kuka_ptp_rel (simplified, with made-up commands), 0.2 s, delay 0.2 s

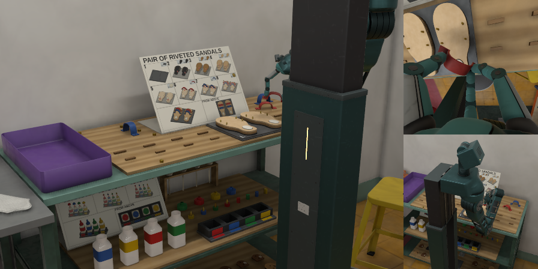R joints -74 20 131 48 -112 147, 90 381 129, -10 17 -98, 75 -64 -19, 37, tips 0 -60 152, 9 5 152, -9 5 152. Torso joints 585. Base. Camera -1282 -1022 636, 55 77 -32, 81 -58 -1

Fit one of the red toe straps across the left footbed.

PTP_REL {A1 -1.77, A2 0.41, A3 -1.11, A4 -0.99, A5 0.09, A6 -0.99}
GRIP(22.1)
